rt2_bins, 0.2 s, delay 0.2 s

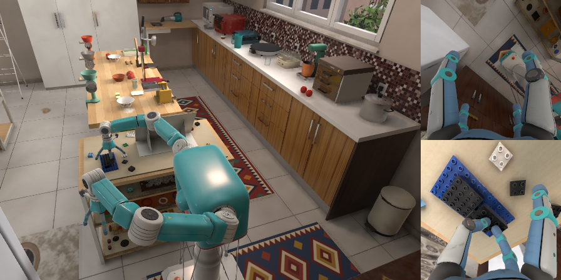R 435 -648 82, 2 0 -100, -8 100 -1, 7, tips 0 -10 123, 85 0 117, 0 11 124, -85 0 116. L 483 33 268, 0 1 -100, 0 -100 -1, 126, tips 0 73 123, 73 0 123, 0 -73 123, -73 0 123. Base. Camera 381 901 1202, -31 -77 -56, -94 35 4

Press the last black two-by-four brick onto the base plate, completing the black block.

0 128 128 126 127 129 127 255 128 128 128 128 128 128 128 128 128 128 128 128 128 128 128 128 128 128 0 128 128 128 128 128 128 128 128 128 128 128 128 128 128 128
